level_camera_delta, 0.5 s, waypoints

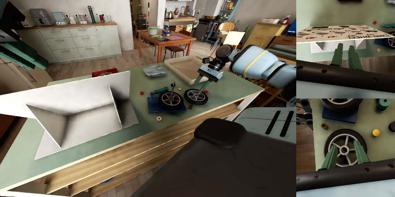R 293 354 472, -49 84 -25, -47 -1 88, 40. L -239 86 202, -7 85 52, 99 0 12, 15. Base. Camera 429, 0 68 73, 100 0 0

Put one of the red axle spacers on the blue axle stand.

R602524543501513499500 L500500500 B500500500
